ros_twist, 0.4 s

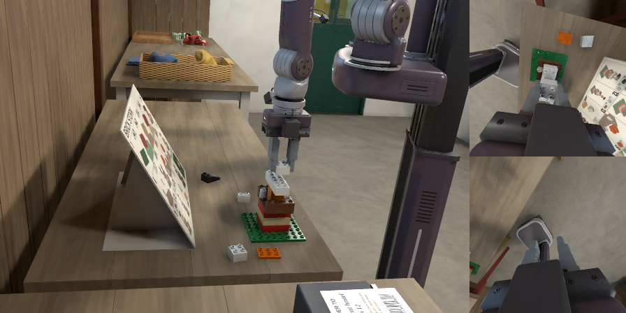R 284 -361 323, 1 0 -100, -33 -94 0, 37. L 230 383 169, 0 0 -100, 92 40 0, 30. Base. Camera 142 1306 525, 19 -92 -35, -97 -23 7

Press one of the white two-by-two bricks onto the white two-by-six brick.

right_twist: {linear: {x: 0.001, y: 0.000, z: 0.000}, angular: {x: 0.00, y: 0.00, z: 0.00}}
right_gripper: {position: 0.037}
left_twist: {linear: {x: -0.001, y: 0.004, z: -0.008}, angular: {x: 0.00, y: 0.00, z: 0.00}}
left_gripper: {position: 0.000}
cmd_vel: {linear: {x: 0.000, y: 0.000}, angular: {z: 0.000}}
